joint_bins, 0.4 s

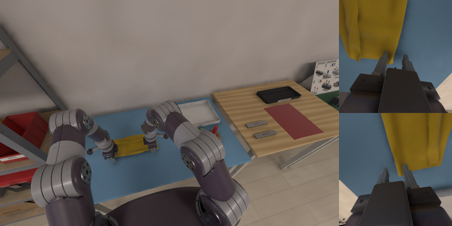R joints -23 45 33 74 -1 27 -63, 457 -20 35, 0 -1 -100, 100 -4 0, 42. L joints 5 49 25 88 0 19 -97, 460 223 23, -1 0 -100, -100 4 1, 42. Torso joints 772. Base. Camera 21 -18 827, 65 -16 -74, -24 -97 0

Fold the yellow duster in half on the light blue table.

128 132 125 121 124 129 132 113 124 129 125 123 128 129 131 114 128 128 128 128
